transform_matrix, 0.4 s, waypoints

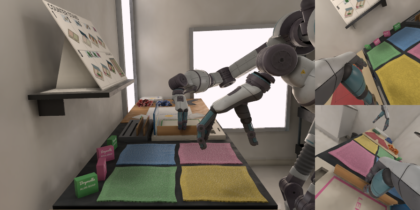R 663 -50 78, 1 -1 -100, 0 100 -1, 3, tips 21 46 152, 28 69 154, 6 70 154. L 553 549 196, -1 1 -100, -100 0 1, 119, tips 21 14 152, 30 -130 154, 6 -130 154. Base. Camera 703 1246 434, 7 -98 -18, -100 -6 -4
right matrix: -1.000 0.001 0.012 0.663 0.001 1.000 -0.014 -0.050 -0.012 -0.014 -1.000 0.078; gripper: 0.003; thumb: 0.021 0.046 0.152; index: 0.028 0.069 0.154; middle: 0.006 0.070 0.154
left matrix: 0.000 -1.000 -0.006 0.553 -1.000 0.000 0.005 0.549 -0.005 0.006 -1.000 0.196; gripper: 0.119; thumb: 0.021 0.014 0.152; index: 0.030 -0.130 0.154; middle: 0.006 -0.130 0.154
base: 0.000 0.000 0.000

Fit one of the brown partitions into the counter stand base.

right matrix: -1.000 0.001 0.013 0.662 0.001 1.000 -0.014 -0.049 -0.013 -0.014 -1.000 0.069; gripper: 0.000; thumb: 0.026 0.071 0.142; index: 0.029 0.052 0.147; middle: 0.007 0.062 0.150
